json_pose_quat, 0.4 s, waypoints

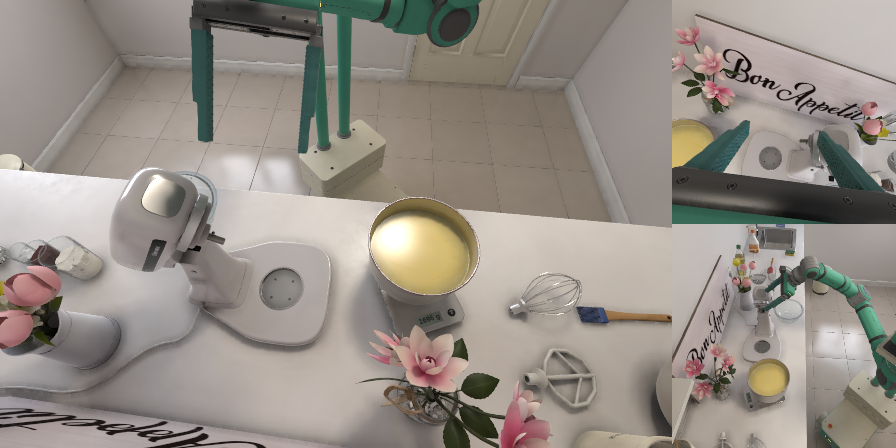R 269 -643 477, 44 -52 -73, -65 -75 14, 108. Camera 560 -735 755, -40 29 -87, 62 79 -2
{"arm": {"position": [0.269, -0.643, 0.477], "rotation": [0.187, 0.880, -0.302, 0.316], "gripper": 0.108}}

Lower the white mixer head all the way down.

{"arm": {"position": [0.178, -0.772, 0.462], "rotation": [0.090, 0.868, -0.364, 0.325], "gripper": 0.111}}
